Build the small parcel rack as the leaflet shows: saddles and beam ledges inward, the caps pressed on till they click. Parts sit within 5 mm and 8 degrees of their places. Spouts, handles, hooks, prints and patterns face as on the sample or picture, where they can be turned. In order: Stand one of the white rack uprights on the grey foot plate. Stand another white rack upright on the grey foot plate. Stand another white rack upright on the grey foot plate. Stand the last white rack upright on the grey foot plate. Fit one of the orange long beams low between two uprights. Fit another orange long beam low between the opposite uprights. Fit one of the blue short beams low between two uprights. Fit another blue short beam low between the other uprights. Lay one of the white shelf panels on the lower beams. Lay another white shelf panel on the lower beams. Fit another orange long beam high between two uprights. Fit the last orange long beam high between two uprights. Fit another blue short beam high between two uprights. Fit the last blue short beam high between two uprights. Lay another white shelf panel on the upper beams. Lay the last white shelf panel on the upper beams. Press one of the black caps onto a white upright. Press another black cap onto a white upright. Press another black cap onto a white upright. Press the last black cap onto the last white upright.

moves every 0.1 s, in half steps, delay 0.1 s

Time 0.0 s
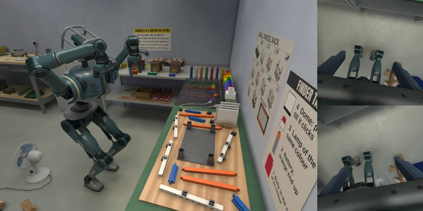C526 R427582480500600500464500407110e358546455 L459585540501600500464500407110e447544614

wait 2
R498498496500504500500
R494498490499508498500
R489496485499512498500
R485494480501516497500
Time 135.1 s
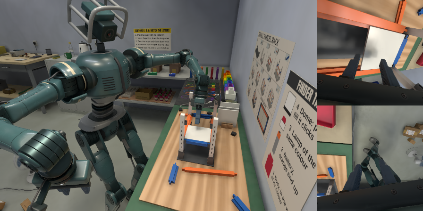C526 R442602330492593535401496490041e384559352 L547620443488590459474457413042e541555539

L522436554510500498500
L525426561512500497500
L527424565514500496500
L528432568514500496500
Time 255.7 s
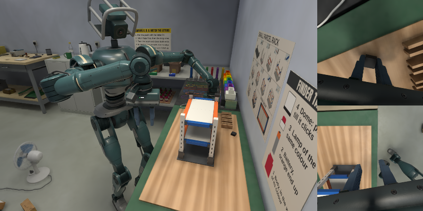C526 R485585386500600500400500509041e413549391 L588651528501600500561499420024e550564585

L500480500
L500486500
L500494500
hold
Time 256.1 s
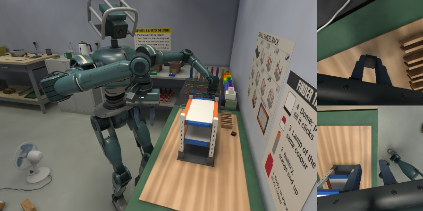C526 R485585386500600500400500509041e413549391 L588648528501600500561499420024e549563586

hold
L504490500500502500500
L513476499500504500500
L524456496500508500500
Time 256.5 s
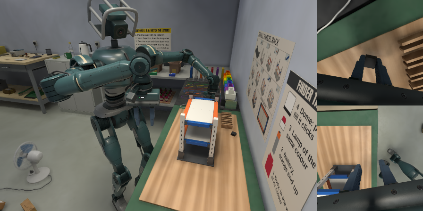C526 R485585386500600500400500509041e413549391 L588647527501600500560499420024e549563586

L533440497500512500500
L542426496500514500500
L543420495500514500500
L546416496500514500500
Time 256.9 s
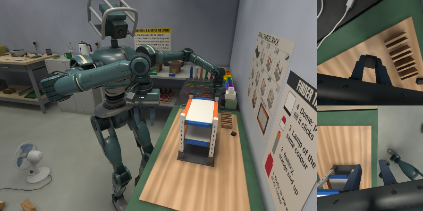C526 R485585386500600500400500509041e413549391 L596632527501600499552499415024e550561585

Re500502500 L543420495500514500500e512478478
L543422495502514499500
L537432495502512499500
L527452497500508500500
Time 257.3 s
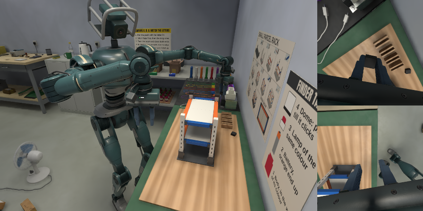C526 R485585386500600500400500509041e413549391 L606615526501600500543499410024e552557581

L517470499500506500500
L508486499
hold
hold
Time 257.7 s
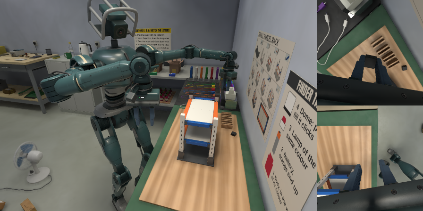C526 R485585386500600500400500509041e413549391 L609609525501600500540500408024e553556578

hold
B500500497
B500500489
B500500477
B500500464
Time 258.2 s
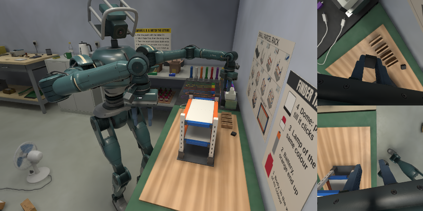C526 R481585384500600500401500512041e409549392 L609609519501600500537499407024e555556573

B499500453
B499501445
B499501437
B499501431
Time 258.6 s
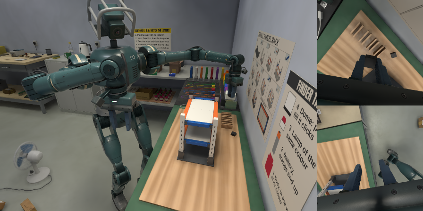C526 R462585379500600500403500526041e395549396 L608609495501600500523500403024e561556559

L500500500 B499501427
B500501426
B500500426
B499500427
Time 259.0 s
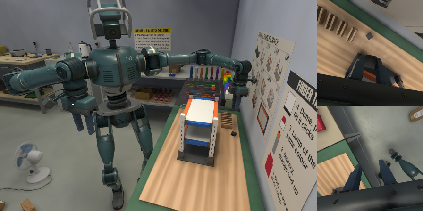C526 R430585376501600500412500547041e369549407 L599609457501600500501500400024e568556530

B499500430
B499501436
B499501445
B499501454
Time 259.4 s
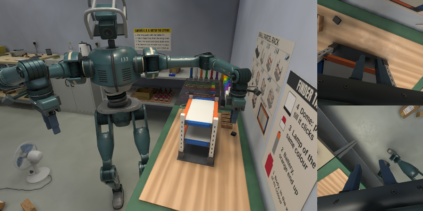C526 R399585381501600500424500565041e344549427 L581609422501600500478500402024e567556496

B500500465
B500500477
B500500489
hold
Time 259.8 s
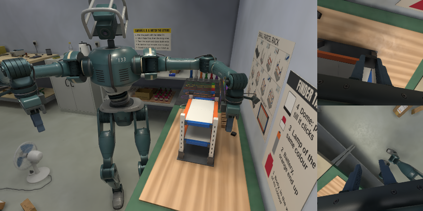C526 R388585384501600500430500571041e337549435 L573609410501600499471500404024e565556486

hold
hold
hold
L498488501
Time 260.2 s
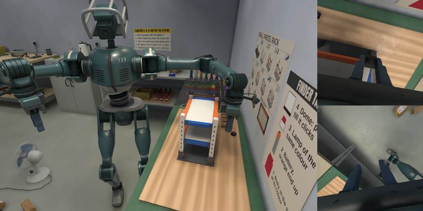C526 R388585384501600500430500571041e337549434 L573609411501600499471499404024e565556486

L497472499
L492446497
L482428494
L466424492
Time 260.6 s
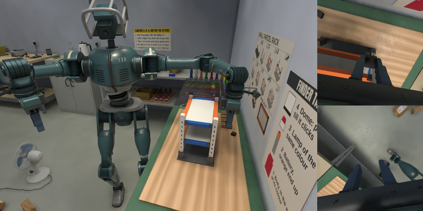C526 R388585384500600500430500571041e337549434 L571598410501600499471499404024e564553485

L450430490
L444452491
L448478494
L464500496
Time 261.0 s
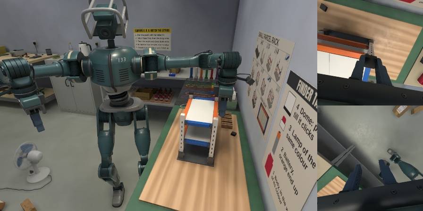C526 R388585384501600500430500571041e337549434 L560588408501600499471500404024e563550482

L480512498
L494514500
L498510501
hold
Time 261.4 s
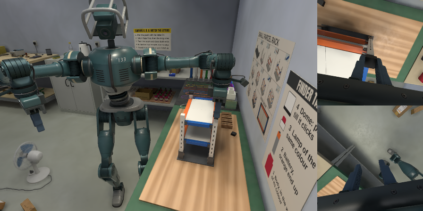C526 R388585384500600500430500571041e337549434 L557590408501600499471499404024e563551482

L500502500
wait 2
L500502500
L500506500
L500510500
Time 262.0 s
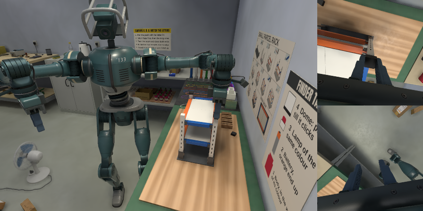C526 R388585384501600500430500571041e337549434 L557590408501600499471499404024e563551482

L501512502500502500500
L501512502
L500512500
L500512500
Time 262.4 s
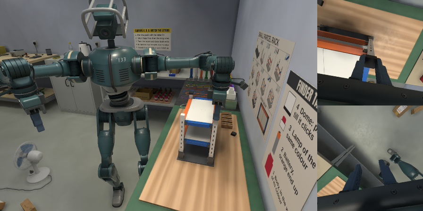C526 R388585384501600500430500571041e337549434 L557593408501600499470499405024e563552483

L500510500
L500506500
L500504500
hold
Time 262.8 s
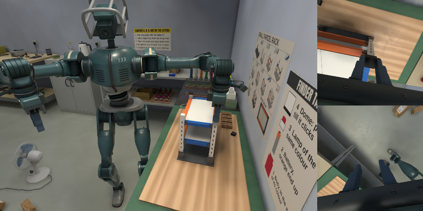C526 R388585384501600500430500571041e337549434 L557595408501600499470499405024e563552483

hold
L500506500
L500508500
L500516500
L502524499
L503532501
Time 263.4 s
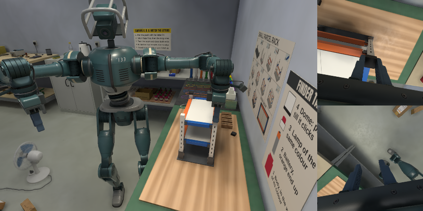C526 R388585384501600500430501571041e337549434 L557595408501600498470498405024e563553483

L503540501
L503542501
L504544500
L504546500
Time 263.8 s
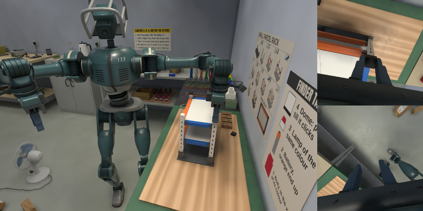C526 R388585384501600500430501571041e337549434 L557595408501600498470498405024e563553483

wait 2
L504540500
L504534500
L504522500
L504510500
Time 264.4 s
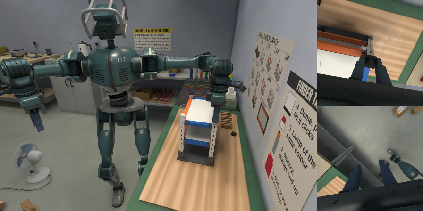C526 R388585384501600500430501571041e337549435 L557595408501600498470499405024e563553483

L503502501
L500498500e500490504
L500496500
hold
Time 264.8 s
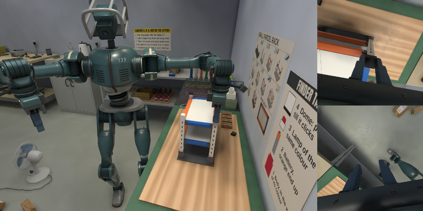C526 R388585384500600500430500571041e337550434 L557595408501600499470499405024e563552483

hold
hold
L500496500500500500515
hold
hold
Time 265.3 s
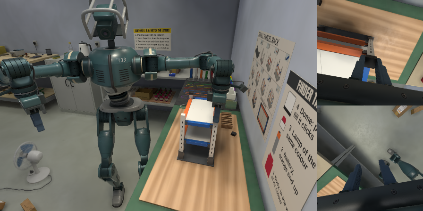C526 R388585384500600500430500571041e337549434 L558595408500600499470499405030e563552483

hold
hold
hold
L500492500
L503480501
